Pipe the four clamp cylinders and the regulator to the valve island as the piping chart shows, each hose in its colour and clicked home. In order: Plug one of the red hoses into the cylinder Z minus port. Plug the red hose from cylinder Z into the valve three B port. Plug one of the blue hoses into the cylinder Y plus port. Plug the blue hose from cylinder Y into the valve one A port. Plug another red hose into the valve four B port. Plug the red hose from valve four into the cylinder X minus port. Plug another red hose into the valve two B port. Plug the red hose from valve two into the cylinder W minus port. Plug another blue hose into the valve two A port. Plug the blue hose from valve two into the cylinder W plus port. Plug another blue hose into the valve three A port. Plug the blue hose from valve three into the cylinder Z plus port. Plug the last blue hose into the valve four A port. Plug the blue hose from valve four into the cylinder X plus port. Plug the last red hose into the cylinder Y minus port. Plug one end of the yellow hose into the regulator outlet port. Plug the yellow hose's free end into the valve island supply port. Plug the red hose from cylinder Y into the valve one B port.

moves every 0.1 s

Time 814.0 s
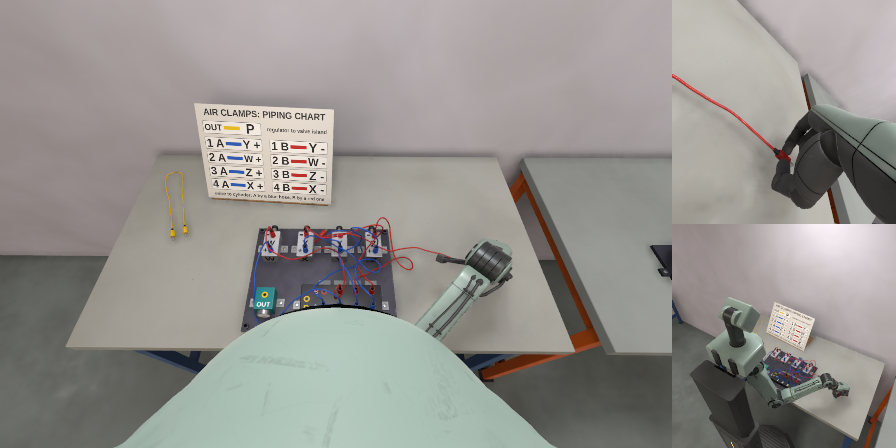C556 R605691340522597487553500585002t522541628i524568630m508554576r486552567e521659262 E500556

R498491502499500499500
R496484504499500498500
R494477506500500497500
R493470508500500496500
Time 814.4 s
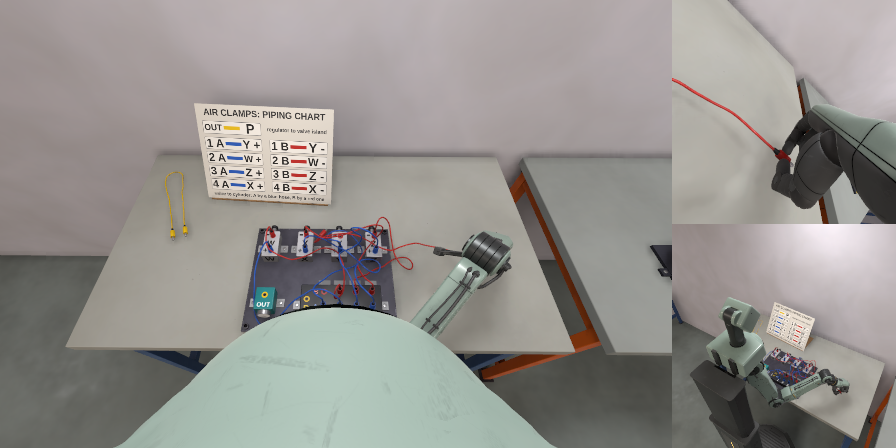C556 R603683342526596486553498585002t522541628i524568630m508554576r486552567e522659263 E500556

R492465509500500495500t500504499i501495498
R489460511499500494500t500505498i501494497
R486457512499500494500t500506498
R482454514499500494500t501508497i501493496
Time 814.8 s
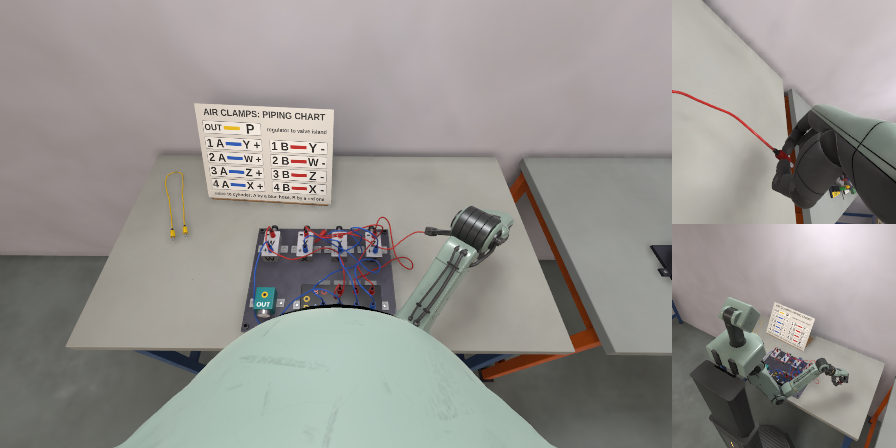C556 R598664347535593486552494585001t522541628i524568630m508554576r486552567e522658268 E500556

R479453515499500493500i502492495
R476451516499500492500t501509496i502491494
R474449517500500492500
R473449517500501492500t502510496i502490494
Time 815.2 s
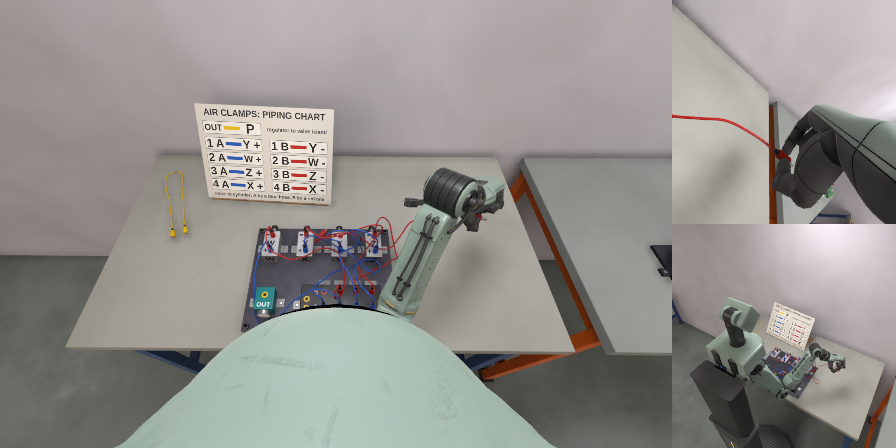C556 R588642354546588486551487585001t522541628i525568630m508555576r486552567e522655278 E500556

R473449517499501492500
R472449518499501492500
R472449518499501492500
R472449517499501491500
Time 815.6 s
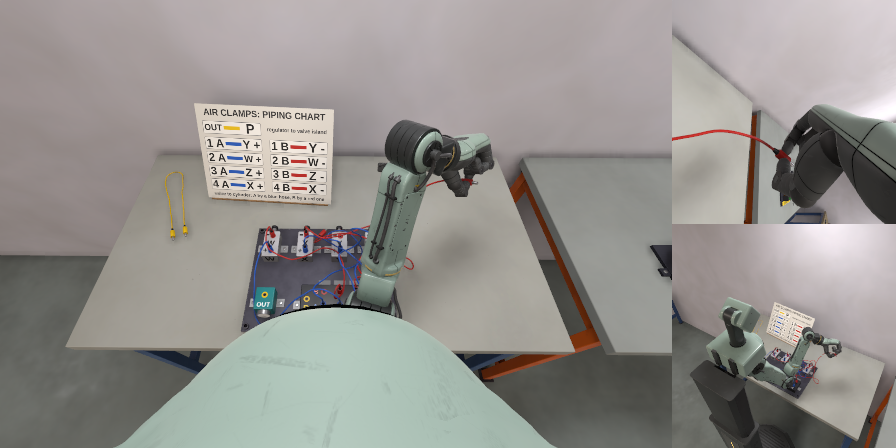C556 R576619361557581485550481584000t523542628i525568630m508555576r486552567e519648294 E500556

R471450515499501491500
R470453512499501492500
R469455510499502493500
R468457508499502493500
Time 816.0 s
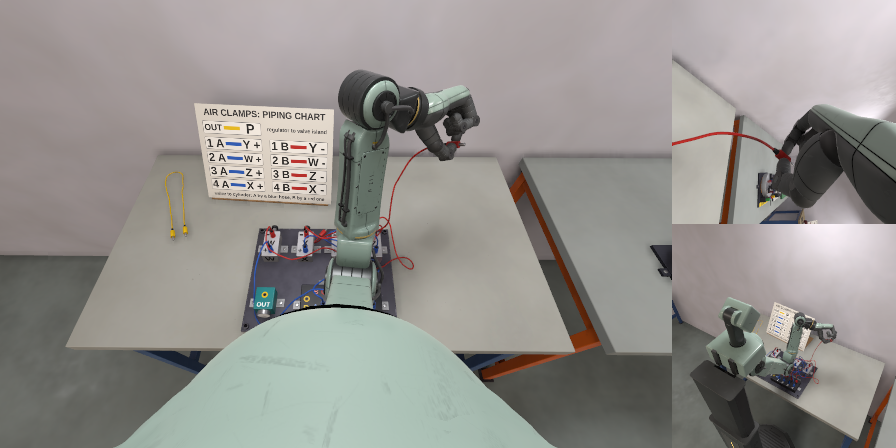C556 R563597366566573483550475583000t523542628i525568630m508555576r486552567e511638310 E500556

R467459505499501492500
R467460503500501492500
R466461503500502493500
R466461502500502493500
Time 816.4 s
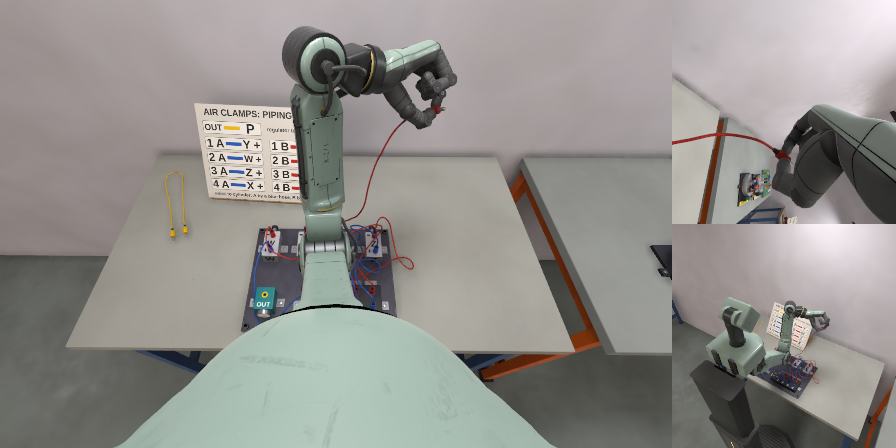C556 R548579368573565481548470582000t523542628i525568630m508555576r486552567e498629320 E500556

R466462502499502493500t501508497i501491495
R468463502499502494500t501509497i501490495
R470464502500501494500i501489494
R473467500500501495500t501508497i502490495
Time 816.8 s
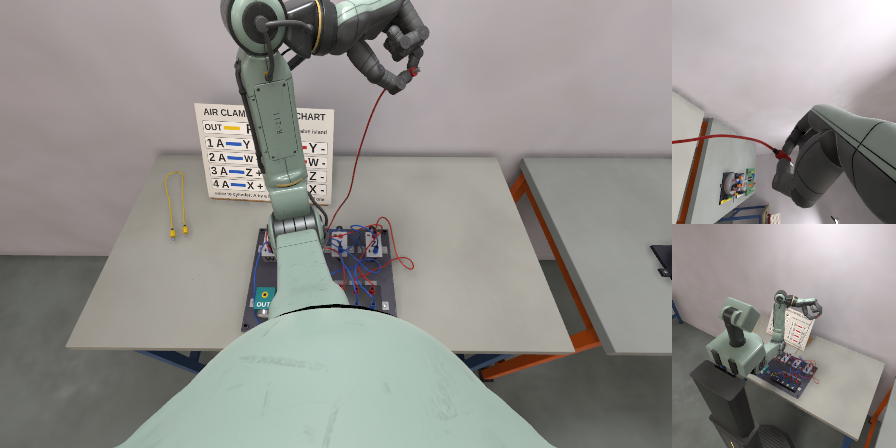C556 R534563368579558480547465581001t522542628i524568631m508555576r486552567e485619326 E500556

R477470499500501496500t501509497i502489494
R482473499500501497500t501506498i501492496
R486476498500501498500t501503499i501495497m500500499
R489478497t501504499
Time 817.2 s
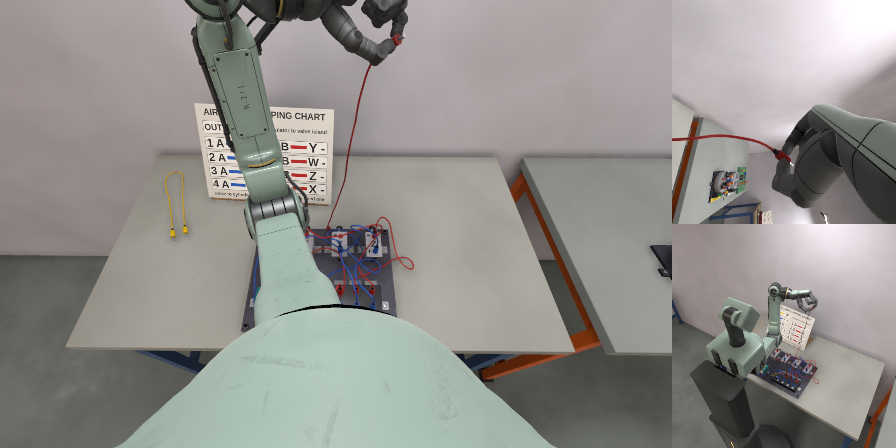C556 R526551367581555478547464581001t522541629i524568631m508555576r486552567e476610329 E500556

R490479496500500499500
R490479496
R489479496500500499500
R489479496
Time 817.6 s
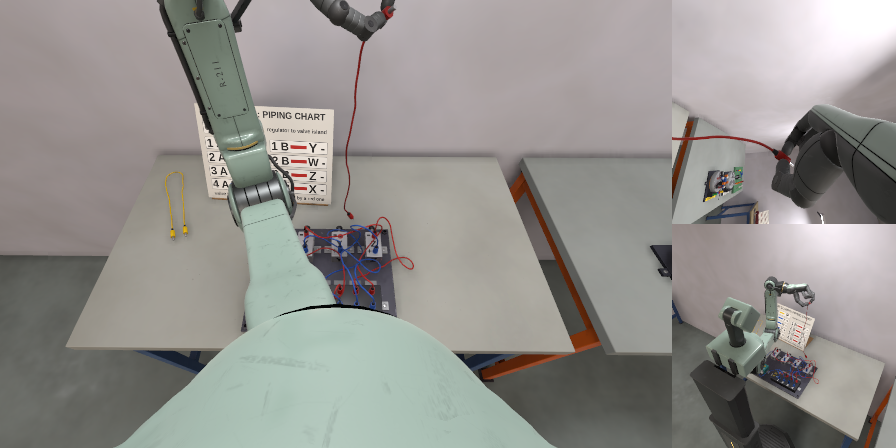C556 R521541366581554478546463581001t522540629i525568631m508554575r486552567e470602332 E500556

R490479496500501499500
R490479496
R490479497500500499500
R492477497
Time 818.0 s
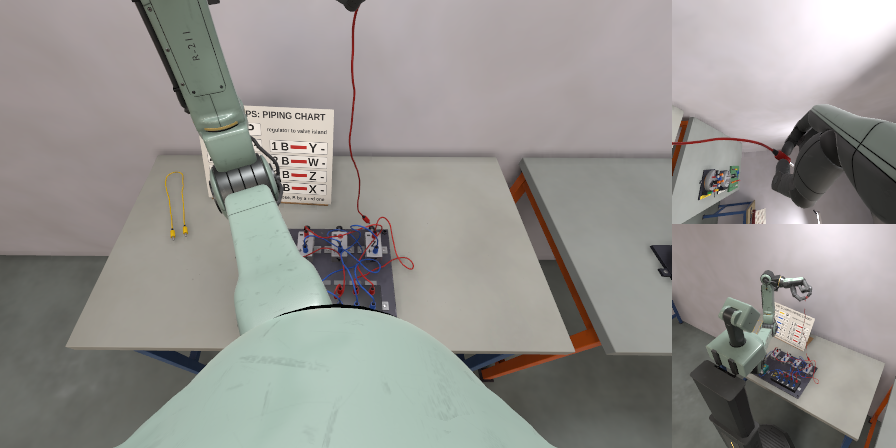C556 R517532364582553478546462580001t522540629i525568631m508554575r486552567e465594333 E500556

R493475498500500499500
R495474498
R497472498
R499469499
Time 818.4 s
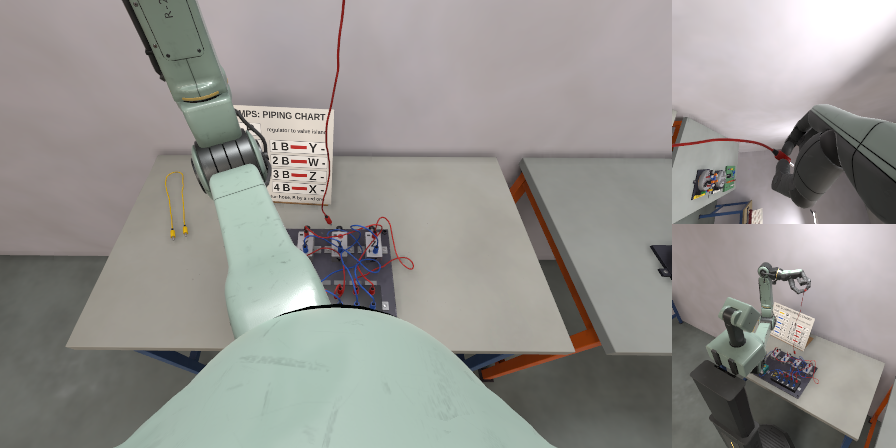C556 R515519363582553478546462580001t522540629i525568631m508554575r486552567e462583335 E500556

R500468500
R500469500
R500471500
R500475499
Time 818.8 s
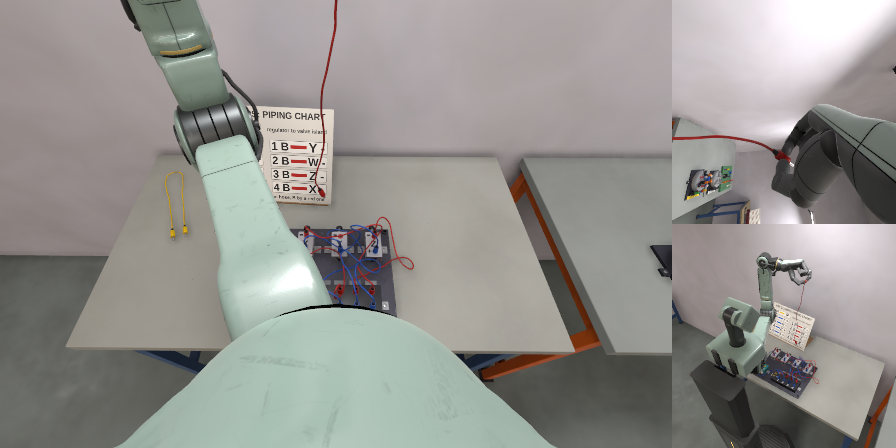C556 R515506363582553478546462580001t522540629i525568631m508554575r486552567e461569337 E500556

R501480499
R501486500
R500492500
R500496500
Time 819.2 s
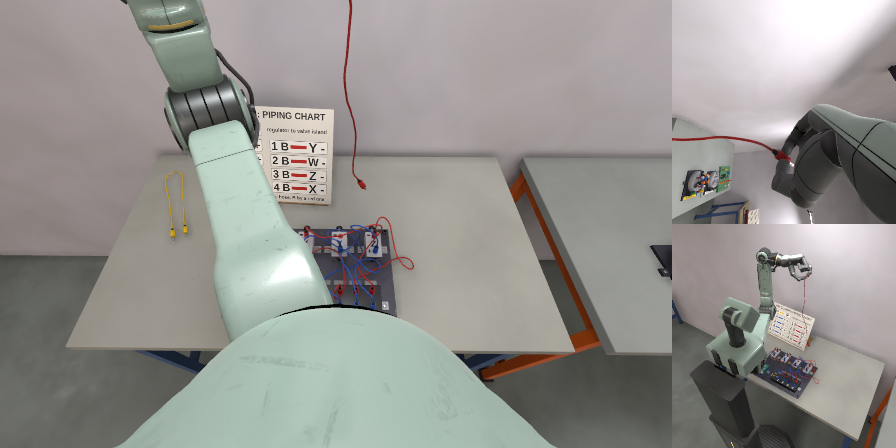C556 R515501363582553478546462580002t522540629i525568631m508554575r486552567e461563337 E500556

hold
hold
hold
hold
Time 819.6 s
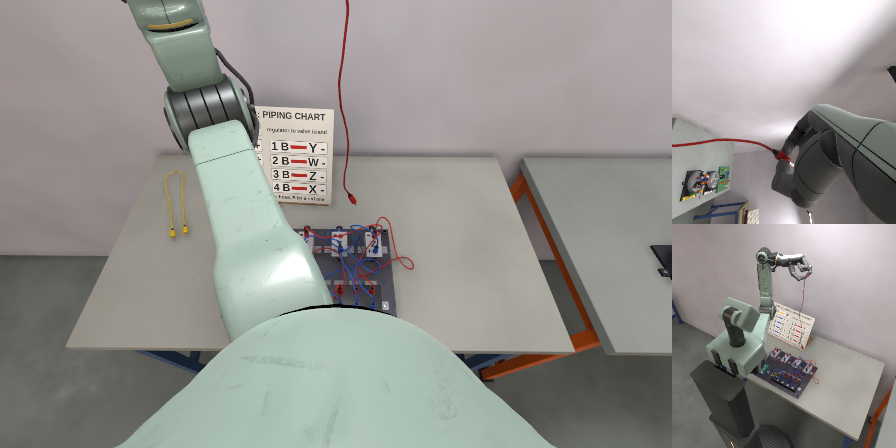C556 R515500363582553478546462580002t522540629i525568631m508554575r486552567e461562337 E500556

hold
hold
hold
R500500500
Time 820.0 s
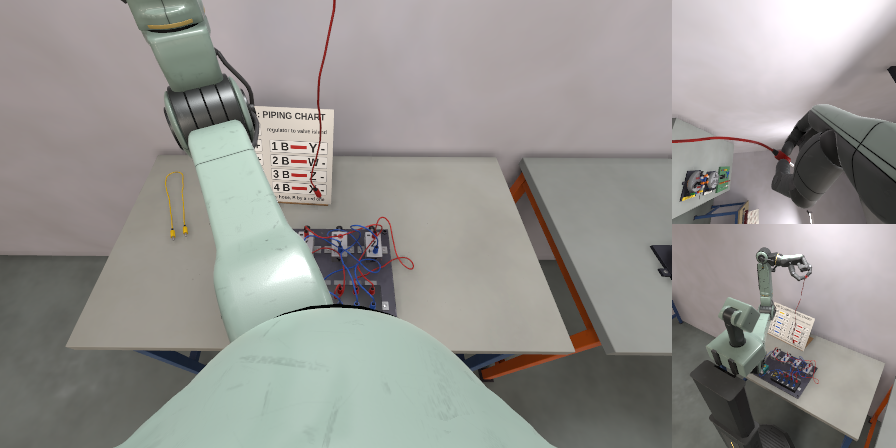C556 R515500363582553478546462580002t522540629i525568631m508554575r486552567e461563337 E500556

hold
hold
hold
hold
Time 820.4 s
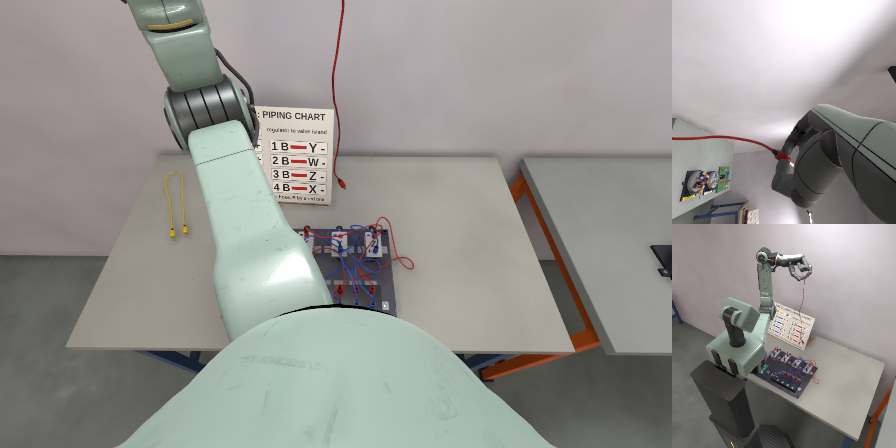C556 R515500363582553478546462580002t522540629i525568631m508554575r486552567e461563337 E500556

hold
hold
hold
hold
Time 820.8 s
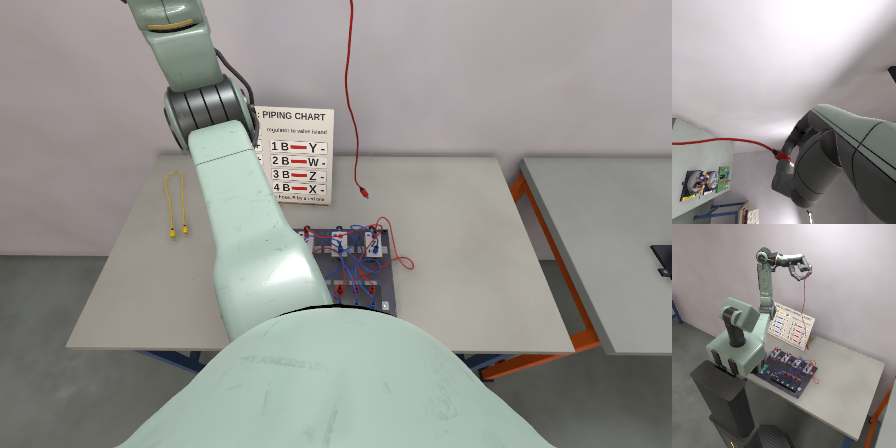C556 R515500363582553478546462580002t522540629i525568631m508554575r486552567e461563337 E500556

hold
hold
hold
hold
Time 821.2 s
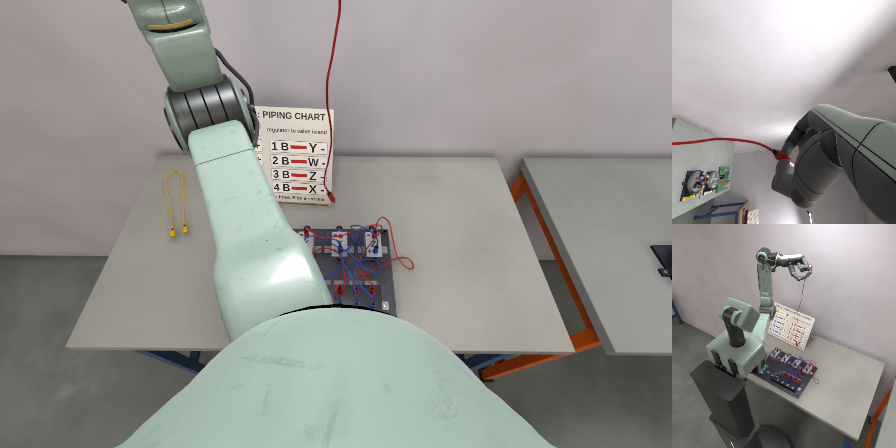C556 R515500363582553478546462580002t522540629i525568631m508554575r486552567e461563337 E500556

hold
hold
hold
hold
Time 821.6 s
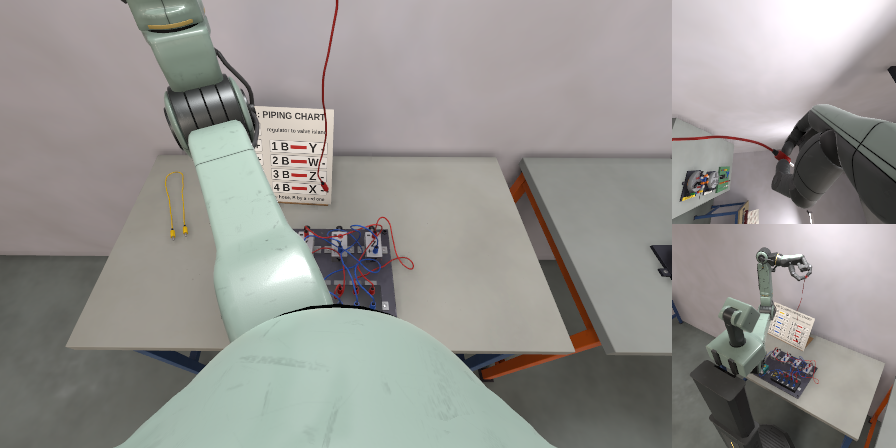C556 R515500363582553478546462580002t522540629i525568631m508554575r486552567e461563337 E500556

hold
hold
hold
hold
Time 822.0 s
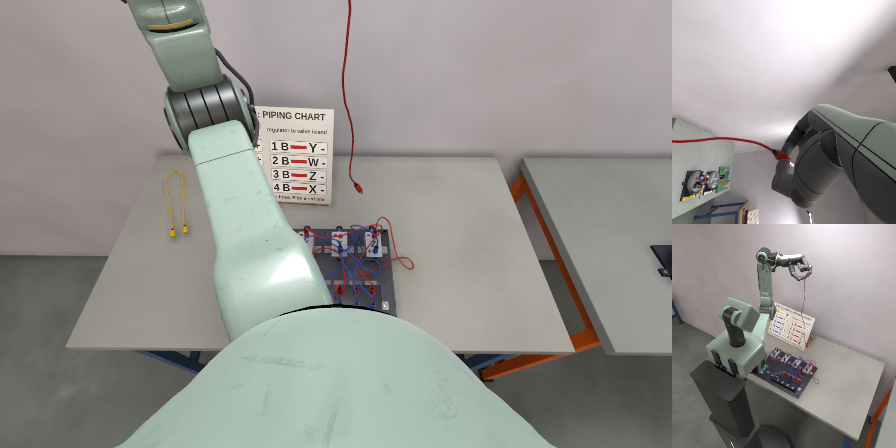C556 R515500363582553478546462580002t522540629i525568631m508554575r486552567e461563337 E500556

hold
hold
hold
hold
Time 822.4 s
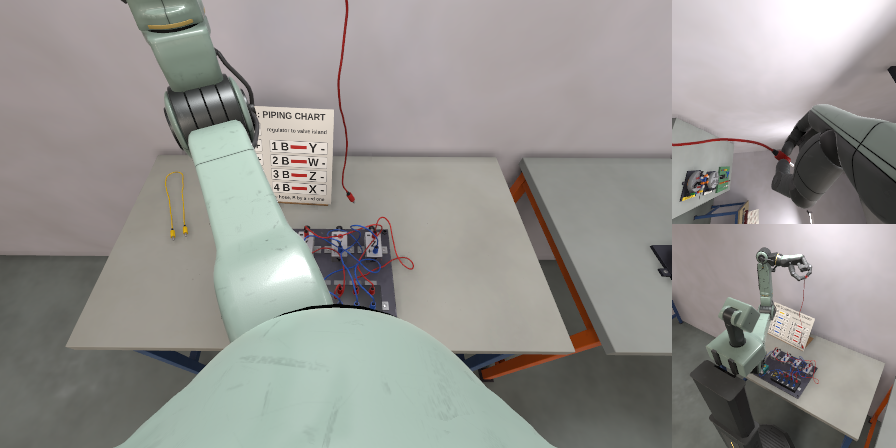C556 R515500363582553478546462580002t522540629i525568631m508554575r486552567e461563337 E500556

hold
hold
hold
hold
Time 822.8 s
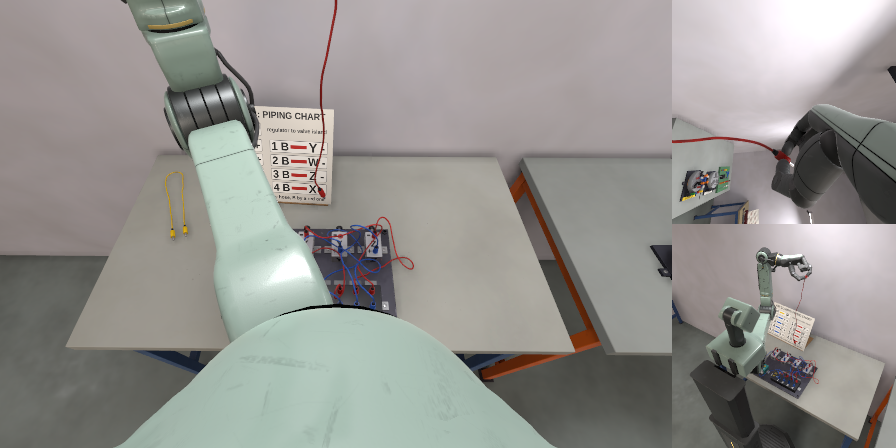C556 R515500363582553478546462580002t522540629i525568631m508554575r486552567e461563337 E500556

hold
hold
hold
hold
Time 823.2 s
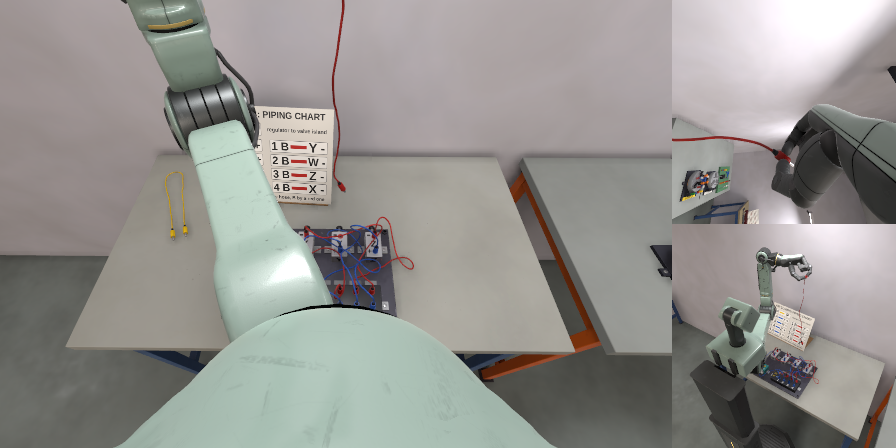C556 R515500363582553478546462580002t522540629i525568631m508554575r486552567e461563337 E500556

hold
hold
hold
hold
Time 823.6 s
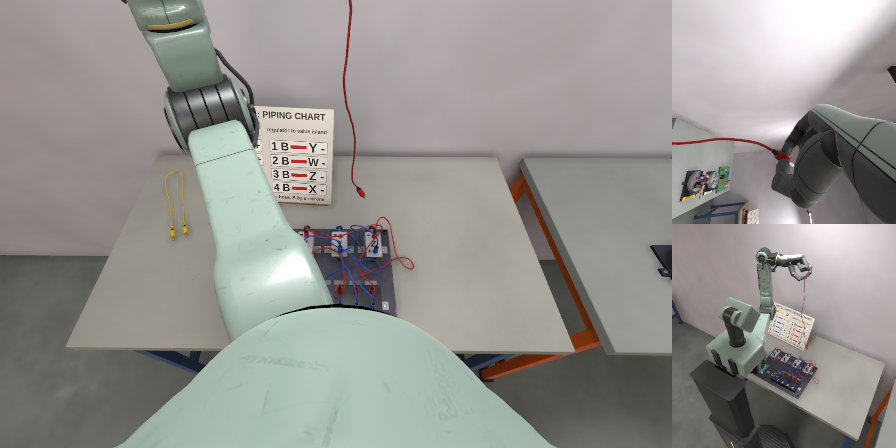C556 R515500363582553478546462580002t522540629i525568631m508554575r486552567e461563337 E500556

hold
hold
hold
R502500500
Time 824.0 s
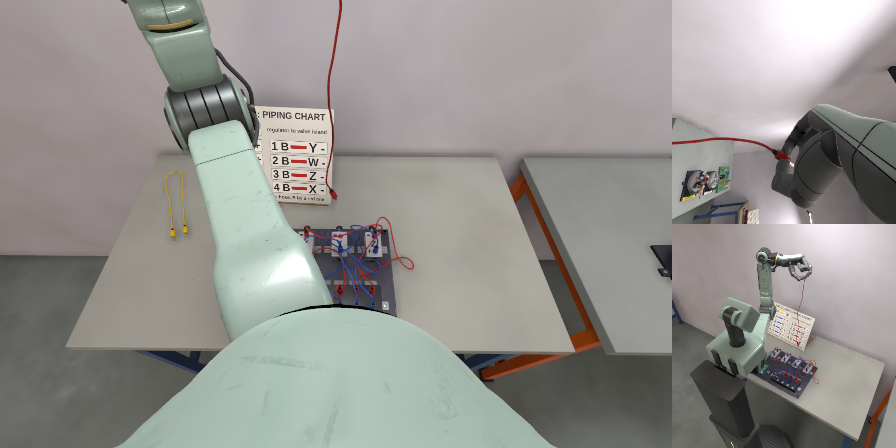C556 R515500363582553478546462580002t522540629i525568631m508554575r486552567e461563337 E500556

R506500500
R516500499500499499500
R527500499499498499500
R532500499498498498500
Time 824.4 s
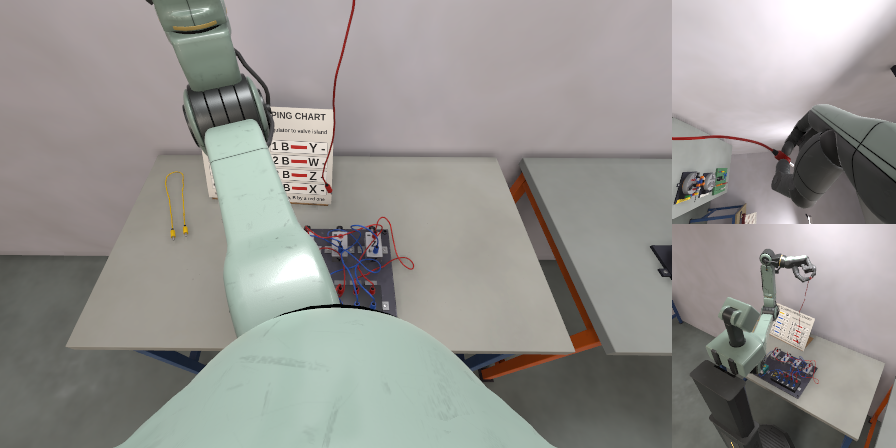C556 R524500363583551479544462581002t522540629i525568631m508554575r486552567e466564339 E500556

R534500499498499496500i501494497m500500501
R533501498498500495500t501507497i501493496
R533501497497501493500t501508497
R536501495497502492500t501509496i502492495
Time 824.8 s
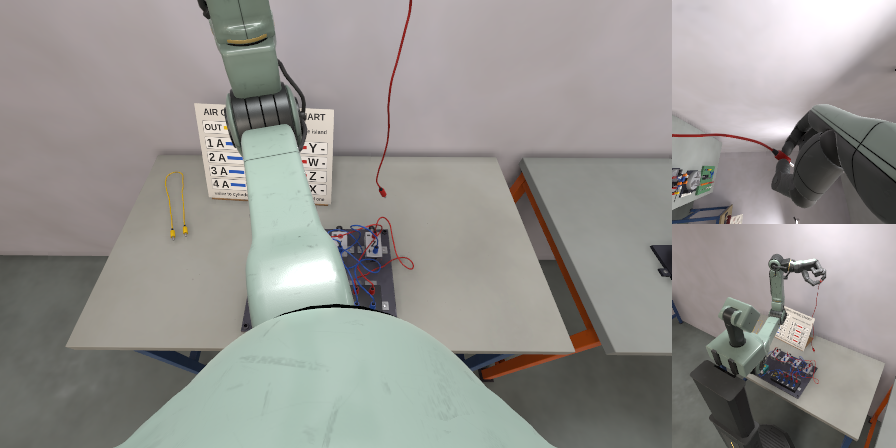C556 R539500362587542476541462583001t523541629i524568631m508554576r486552567e477568343 E500556

R540502494497502492500t501510496i502491494
R544505492497502494500t501506497i502493496
R548509490498502496500t501507497
R550514488t501504499i501495497m500500499
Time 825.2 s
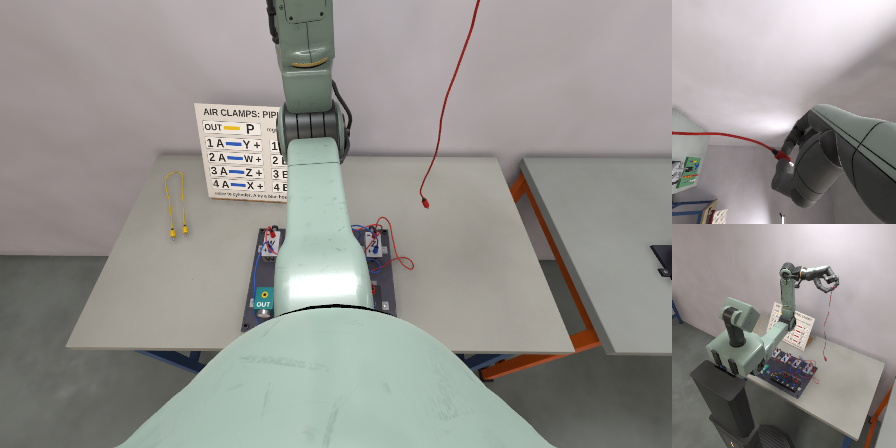C556 R559503358590534472541462583001t523541629i526568631m508555576r486552567e494575345 E500556

R550519486500500500500
R550523486501500502500
R550526486502500504500t500505498i500494497
R550526485502501505500
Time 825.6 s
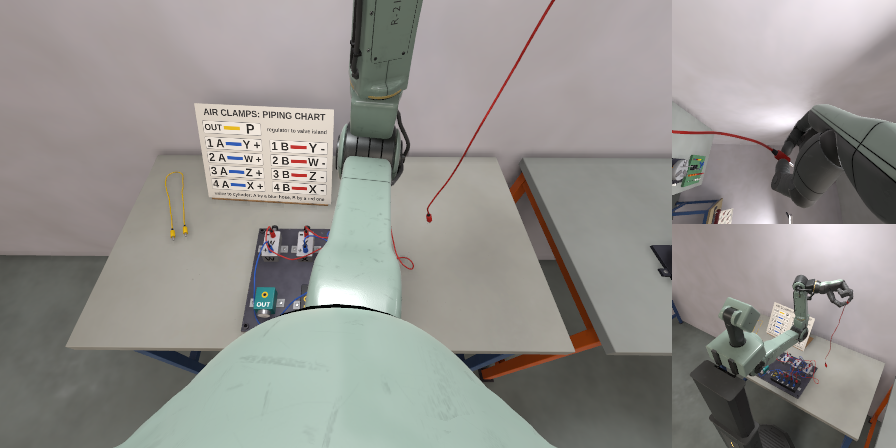C556 R579512353589537472542462582001t523541630i525568631m508554575r486552567e517584343 E500556

R550527484503501505500t500506497i501493496m500500501
R547527483503501504500t501508496
R544526482503502504500i502491495
R538526481503502505500t501507497i502492495
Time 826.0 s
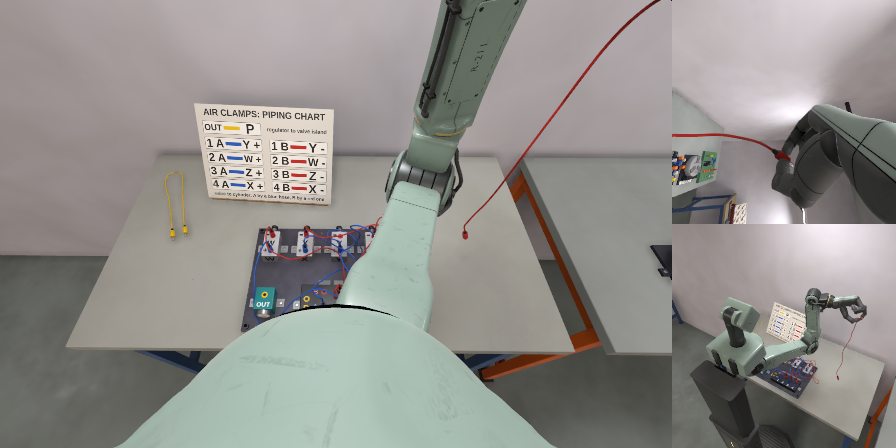C556 R602526344585545472547462579001t523541629i525568631m508554576r486552567e538593335 E500556

R533527480502501505500t500506498i501493496
R526527481502501504500i501492495
R520526482502502503500t501504499i501495497m500500499
R513525483502502502500t501504498
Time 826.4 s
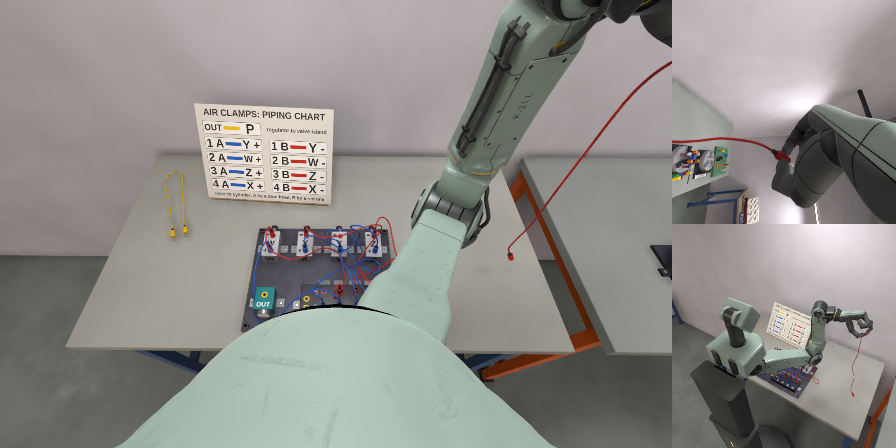C556 R612537337582550471551462577001t522541629i525568631m508554576r486552567e550602325 E500556

R507525486502501502500
R501526489501501502500
R497527491500502501500
R493529493
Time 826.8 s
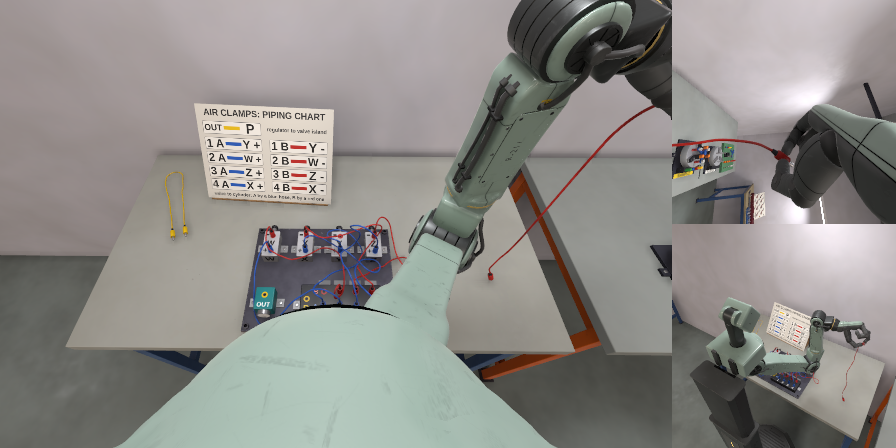C556 R614549331580552471553462576001t523540629i525568630m508554575r486552567e550613318 E500556

R490530495500501500500
R484532498
R478535501
R470536504t500505498m500500501
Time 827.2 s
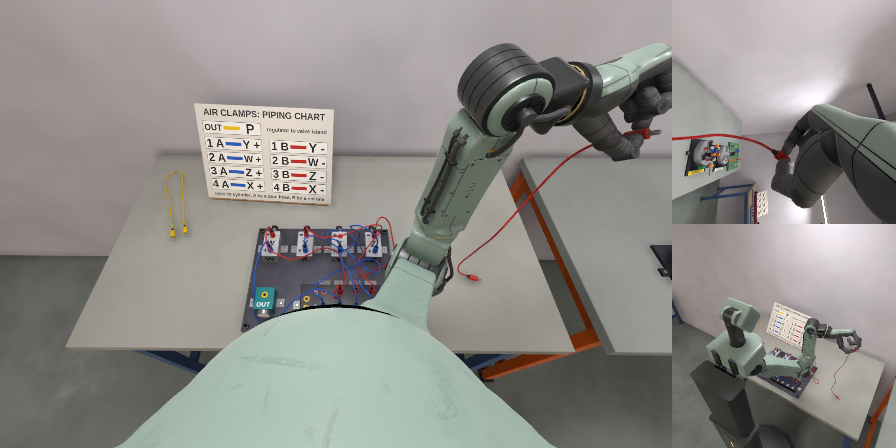C556 R607564330580552470553461575001t523540629i525568630m508554575r486552567e541627312 E500556

R463536505t501506497i501494496
R458536505t501508497i501493496
R455537504i501492495
R453537503t501509496i502491494
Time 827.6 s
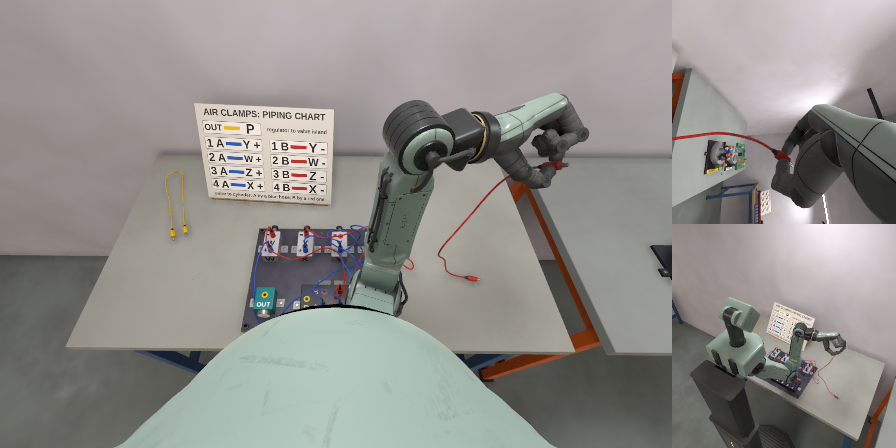C556 R586582332580552470553461575001t523541629i525568630m508555576r486552567e522642303 E500556

R451537502499500501500t501510496i502490494
R453536504499498503500
R456535507500497504500
R459535512500495506500
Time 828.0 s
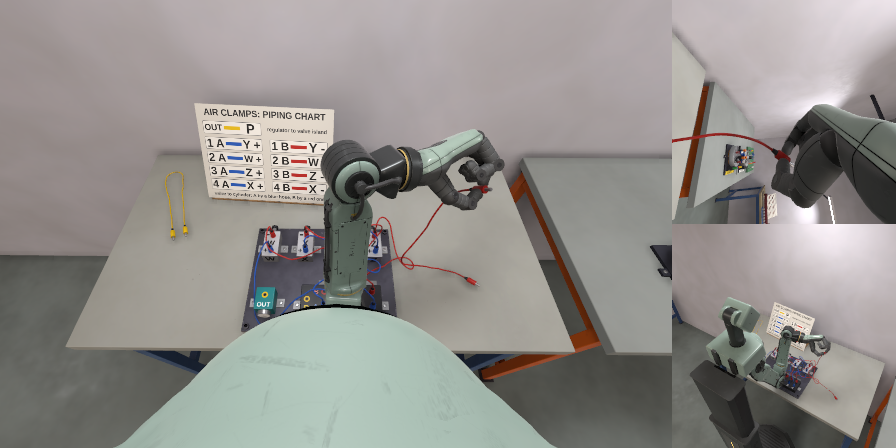C556 R566598335580555474551463578001t523541629i525568630m508555576r486552567e506652289 E500556

R464534516500492507500
R473534520500490509500
R482535522499488510500
R494535521499487511500
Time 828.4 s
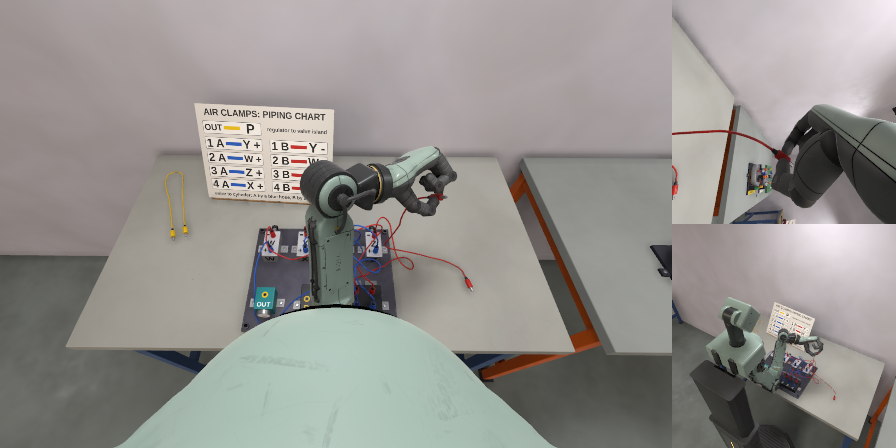C556 R555612343576563484543469585001t523541629i525568630m508555576r486552567e502656280 E500556

R504534519499486512500
R514534517499486513500
R521534515499486513500
R524535512498485512500
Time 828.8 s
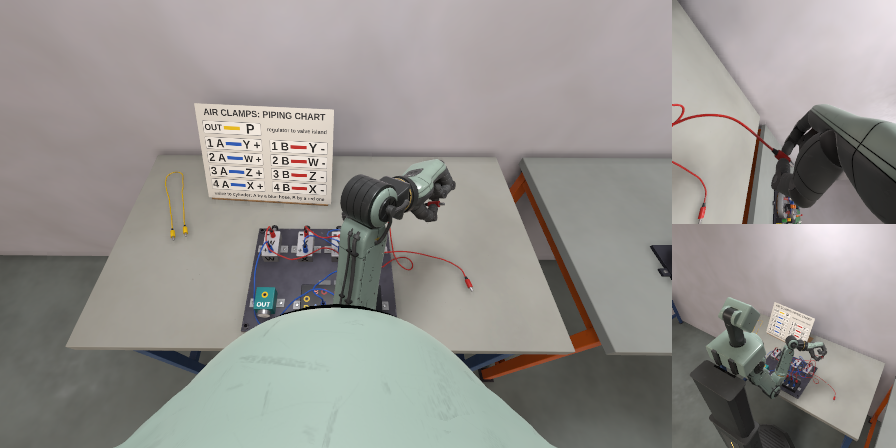C556 R561630352564577498528479594001t523541629i525568630m508555576r486552567e508658273 E500556

R525536511498485512500
R527537508498486512500
R529538506497487511500
R531540505497488510500
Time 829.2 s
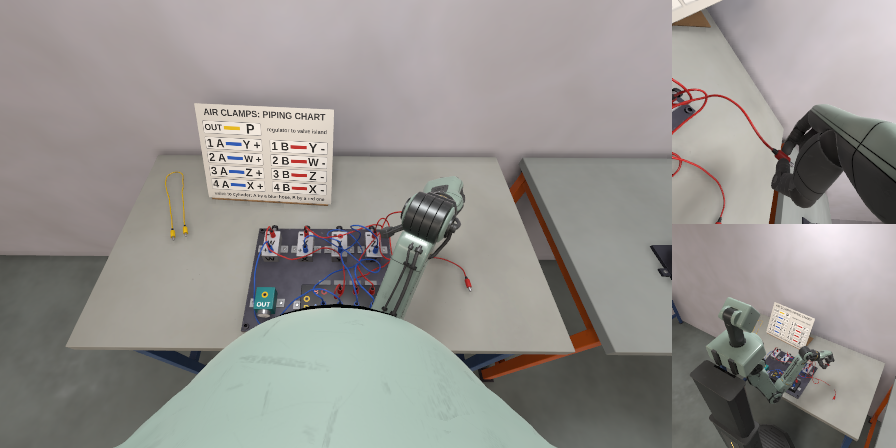C556 R572647355550586506511487599001t523541629i525568630m508555576r486552567e515659267 E500556

R533541505497489509500
R534541505497490508500
R535541505497490508500
R536541505496491508500
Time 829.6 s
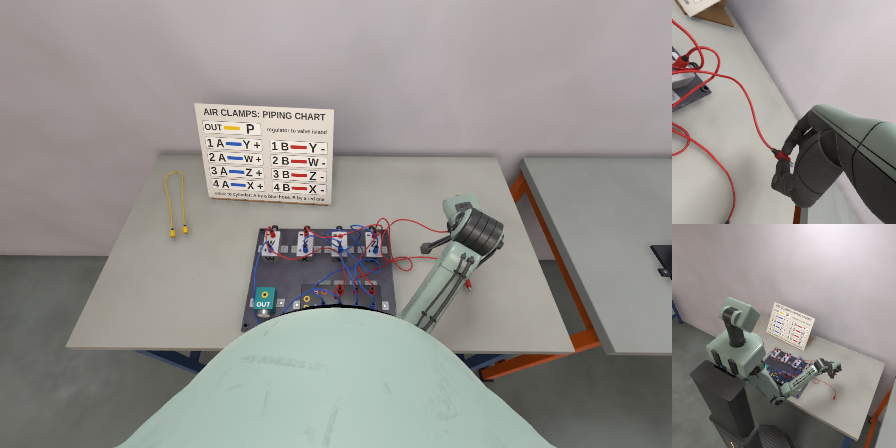C556 R586666358538592507497494600001t523541629i525568630m508555576r486552567e522658267 E500556

R536541505496491508500
R535539505497492507500
R534537505497493505500
R532534504498495504500
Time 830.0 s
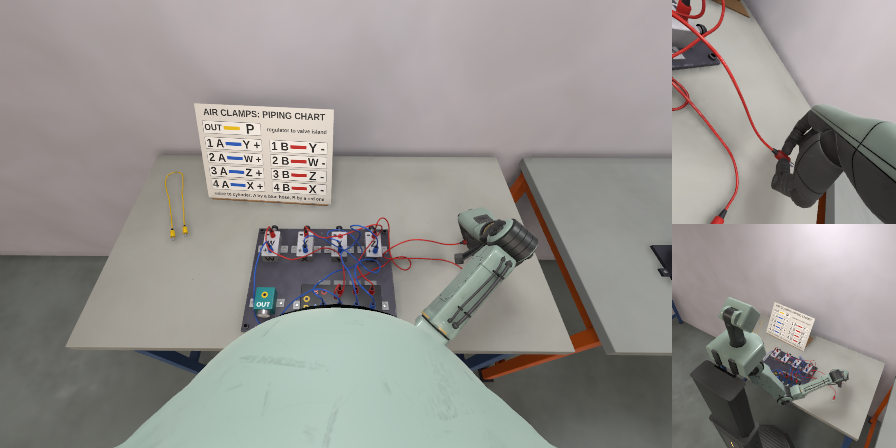C556 R600684360527596504486499599001t523541629i525568630m508555576r486552567e532654272 E500556

R529530504499497502500
R524525504499498501500
R518521503
R513516501
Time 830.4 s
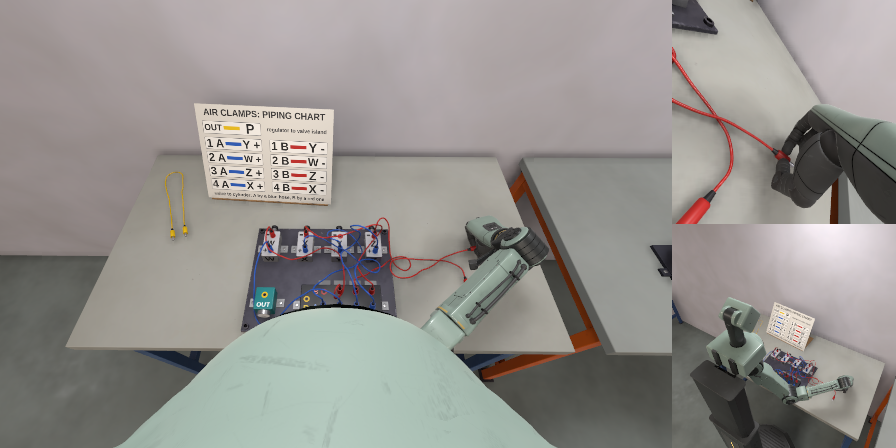C556 R609696361525597503483501599001t523541629i525568630m508555576r486552567e539650275 E500556

R508512500
R504506501t500508497
R501504500t500505498i501493496m500500499
Rt500504499i501495497
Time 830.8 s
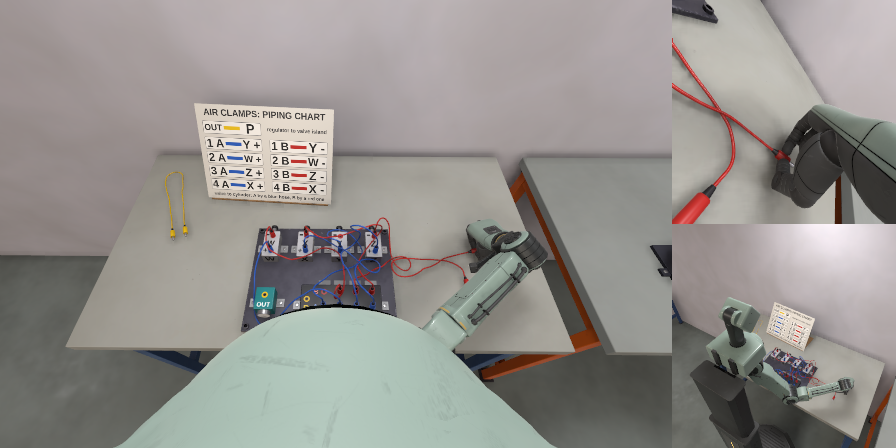C556 R611699361525597504483500599001t523541629i525568630m508555576r486552567e540650275 E500556

hold
hold
Rt500502499i500497498
Rt500501500i500499500
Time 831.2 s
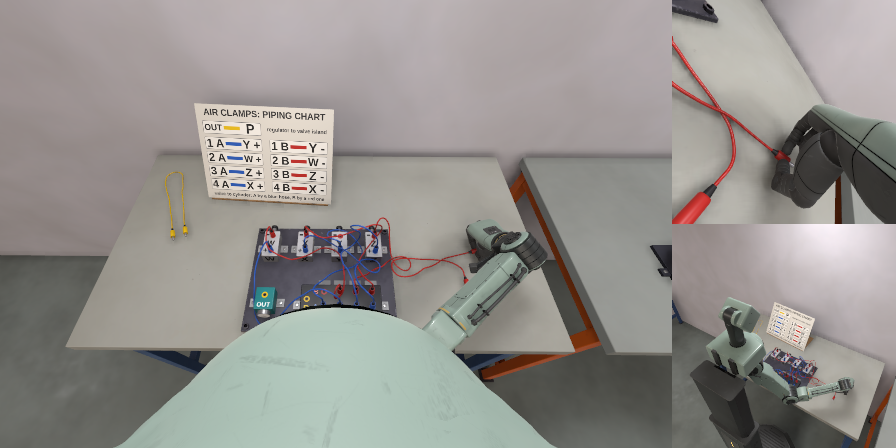C556 R611699361526597504483500599002t523540629i524568630m508554575r486552567e540650275 E500556

Rt500499500i500501500
hold
Rt500499499i500501499
Rt500499500i499502500
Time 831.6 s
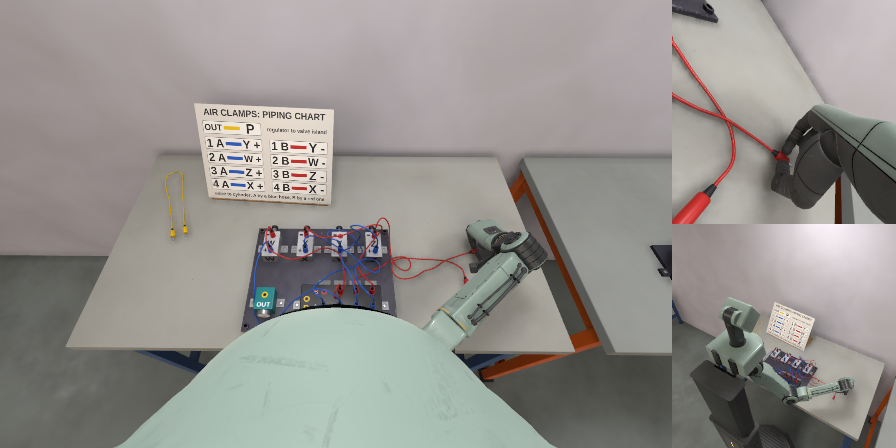C556 R611699361526597504483500599003t522539629i525569630m508554575r486552567e540650275 E500556

Rt500495500i499505500
Rt500492501i499509500m500499506r500498505
Rt500494500i499508500m500499507r500499506
Rt500498499m500497510r500499506
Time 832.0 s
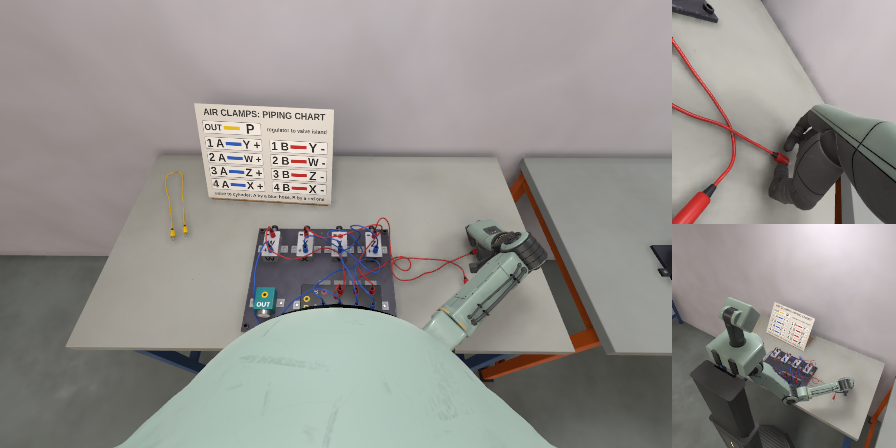C556 R611699361526597504483500599014t522532630i523578630m508553581r487550572e540650275 E500556

Rt500501499m500499509r500499507
hold
Rm500501504r500499505
hold
hold
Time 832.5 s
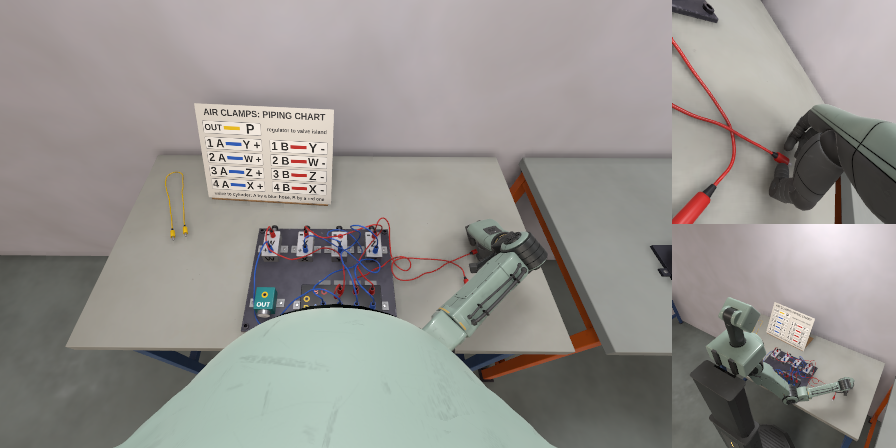C556 R611699361526597504483500599013t522534629i523579630m508552589r487549579e540650275 E500556

hold
R500497500
R500493500
R502487501
R504480501
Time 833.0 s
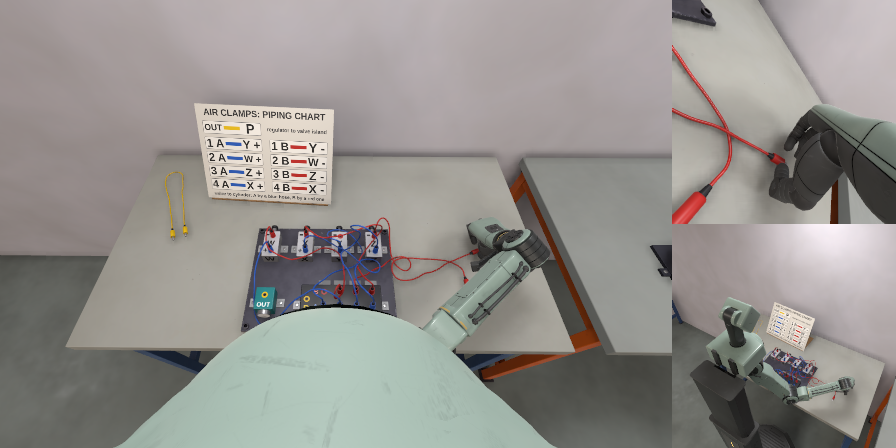C556 R611695362526597504483500599013t522534629i523579630m508553589r487549579e541650275 E500556

R507476501
R510475501
R511478502
R508485502
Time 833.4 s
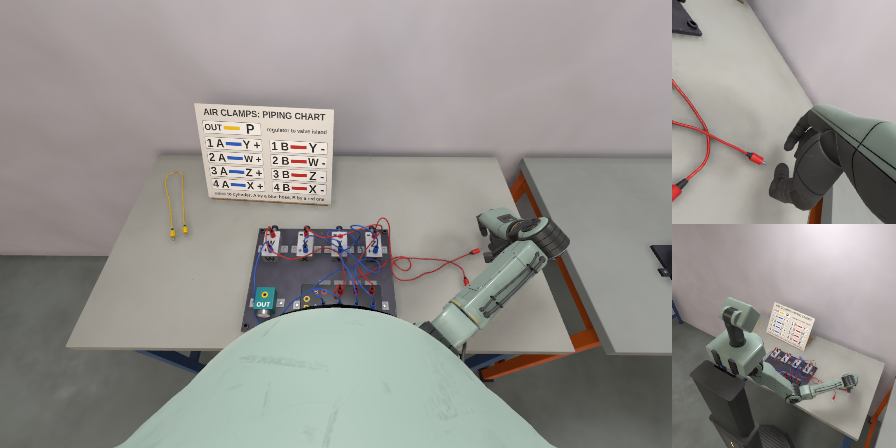C556 R615686362526597504483500599013t522534629i523579630m508553589r487549579e545647278 E500556

R504491501
hold
hold
hold
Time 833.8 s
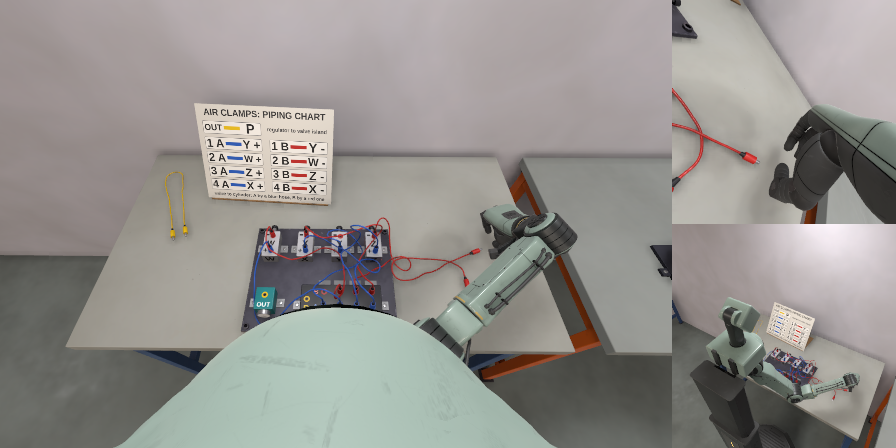C556 R616683362526597504483500599013t522534629i523579630m508553589r487549579e546646279 E500556

Rt500499501i500501502
Rt501493509i498509511
Rt500478519i496526519
Rt499465519i497535516
Rt500464510i499531507
